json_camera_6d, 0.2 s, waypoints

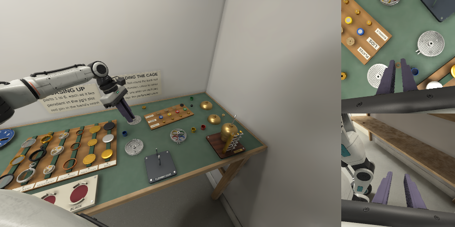R 212 496 435, -78 7 63, 49 -56 67, 30. L -204 25 624, 33 76 56, -19 63 -75, 15. Base. Camera 1362, 0 -77 -64
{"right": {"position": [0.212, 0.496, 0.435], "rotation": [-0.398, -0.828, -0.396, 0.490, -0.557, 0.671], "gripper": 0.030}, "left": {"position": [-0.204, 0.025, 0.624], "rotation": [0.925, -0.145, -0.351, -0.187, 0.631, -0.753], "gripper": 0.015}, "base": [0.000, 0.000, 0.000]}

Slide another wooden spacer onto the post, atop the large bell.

{"right": {"position": [0.213, 0.497, 0.435], "rotation": [-0.398, -0.828, -0.396, 0.490, -0.557, 0.671], "gripper": 0.030}, "left": {"position": [-0.164, 0.001, 0.595], "rotation": [0.929, -0.157, -0.336, -0.167, 0.633, -0.756], "gripper": 0.000}, "base": [0.000, 0.000, 0.000]}
